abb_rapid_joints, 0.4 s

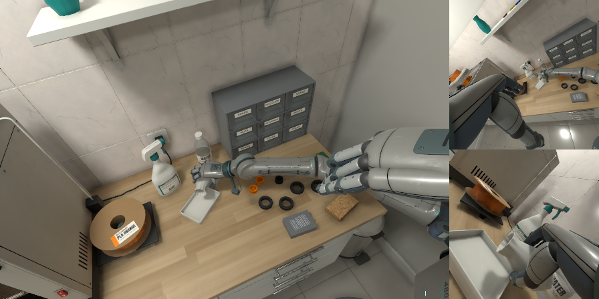R joints 94 17 72 37 -73 -19 5, 855 -120 80, 48 11 -87, 82 31 49, 56, tips 15 10 123, 21 78 123, 4 83 123, -13 84 120, -28 81 107. L joints 163 11 85 38 5 -153 88, 360 67 596, 0 0 -100, -97 24 0, 93, tips 15 10 122, 21 -103 119, 4 -105 123, -13 -106 119, -28 -102 98. Torso joints 664. Camera 422 270 861, 41 -55 -73, -86 -49 -12
T_ROB_R: MoveAbsJ [94.2,17.0,71.7,37.1,-73.1,-19.3,5.3], vmax, fine, tool0;
T_ROB_R: g_MoveTo 56.0;
T_ROB_R: Set_thumb [15.3,9.9,122.7];
T_ROB_R: Set_index [20.7,78.3,122.9];
T_ROB_R: Set_middle [3.7,83.4,123.1];
T_ROB_R: Set_ring [-12.7,84.3,119.9];
T_ROB_R: Set_little [-27.8,80.8,106.6];
T_ROB_L: MoveAbsJ [163.3,10.9,84.8,38.1,4.8,-153.2,88.5], vmax, fine, tool0;
T_ROB_L: g_MoveTo 93.1;
T_ROB_L: Set_thumb [15.0,9.7,122.0];
T_ROB_L: Set_index [21.3,-103.4,119.1];
T_ROB_L: Set_middle [4.0,-104.9,122.9];
T_ROB_L: Set_ring [-12.5,-105.6,119.4];
T_ROB_L: Set_little [-28.3,-101.5,98.4];
Set_torso [664.5];

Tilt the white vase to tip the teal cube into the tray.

T_ROB_R: MoveAbsJ [104.6,12.8,46.3,47.1,-116.8,-16.1,57.7], vmax, fine, tool0;
T_ROB_R: g_MoveTo 41.0;
T_ROB_R: Set_thumb [11.3,26.9,119.7];
T_ROB_R: Set_index [21.1,70.5,122.2];
T_ROB_R: Set_middle [4.1,75.7,122.2];
T_ROB_R: Set_ring [-11.7,81.3,118.9];
T_ROB_R: Set_little [-28.8,79.8,106.6];
T_ROB_L: MoveAbsJ [163.3,10.6,84.8,37.9,4.8,-153.3,88.5], vmax, fine, tool0;
